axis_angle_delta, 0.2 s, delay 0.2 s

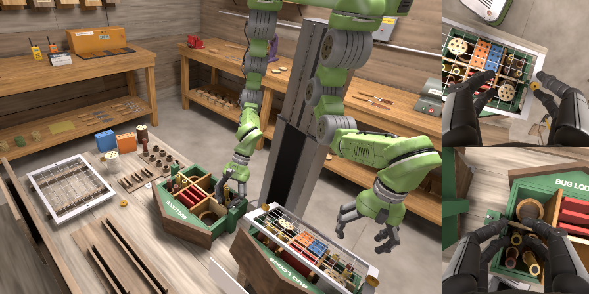R 439 173 910, 42 23 -88, 50 -87 1, 22, tips 18 -19 147, 18 18 147, -18 20 147, -18 -19 147. L 289 541 1061, 0 0 -100, -54 84 0, 70, tips 19 43 147, 18 -43 147, -18 -43 147, -18 43 147. Base. Camera 823 663 1581, -46 -67 -57, -85 52 7

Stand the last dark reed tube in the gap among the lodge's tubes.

right position: 0.0 0.0 0.7; gripper: 2.5; thumb: 0.0 -0.1 0.0; index: 0.0 0.2 0.0; middle: 0.0 0.1 0.0; ring: 0.0 -0.1 0.0
left position: 0.0 0.0 0.0; thumb: 0.0 0.0 0.0; index: 0.0 0.0 0.0; middle: 0.0 0.0 0.0; ring: 0.0 0.0 0.0
